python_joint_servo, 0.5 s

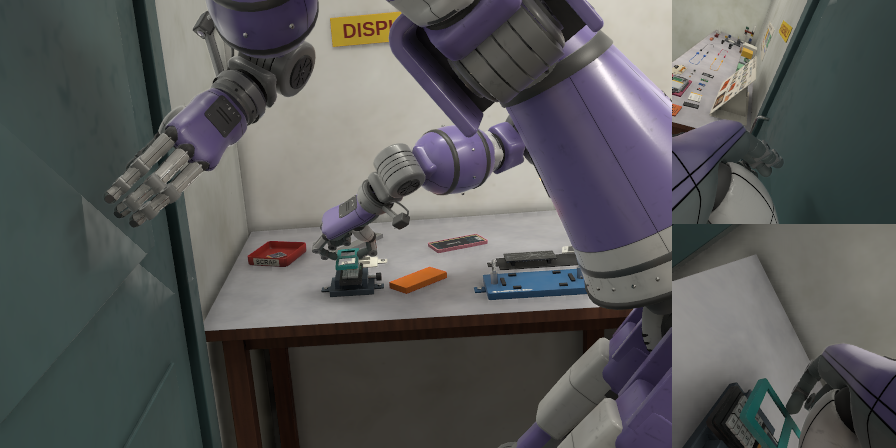R joints 15 49 -24 130 -8 -74 29, 386 -297 58, 9 -49 -87, 98 18 0, 21, tips 17 22 107, 17 71 108, 6 45 63, -10 42 56. L joints -10 147 30 140 67 -96 -138, 459 302 362, 80 23 -55, 32 -95 7, 96, tips 15 12 123, 21 -106 124, 4 -106 125, -13 -107 122. Torso joints 408. Base. Camera 27 1064 545, 25 -92 -29, -97 -24 -9
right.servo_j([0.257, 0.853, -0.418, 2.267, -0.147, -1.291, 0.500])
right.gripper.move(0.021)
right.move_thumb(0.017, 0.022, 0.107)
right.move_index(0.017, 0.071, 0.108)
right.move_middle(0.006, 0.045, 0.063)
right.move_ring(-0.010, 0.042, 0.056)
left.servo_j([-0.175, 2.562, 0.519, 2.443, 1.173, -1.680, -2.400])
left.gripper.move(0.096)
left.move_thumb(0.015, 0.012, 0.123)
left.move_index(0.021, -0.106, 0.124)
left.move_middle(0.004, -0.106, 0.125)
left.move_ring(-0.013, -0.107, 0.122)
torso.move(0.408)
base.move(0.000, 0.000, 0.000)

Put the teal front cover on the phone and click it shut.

right.servo_j([0.237, 0.839, -0.430, 2.245, -0.181, -1.267, 0.514])
right.gripper.move(0.006)
right.move_thumb(0.018, 0.031, 0.104)
right.move_index(0.019, 0.061, 0.104)
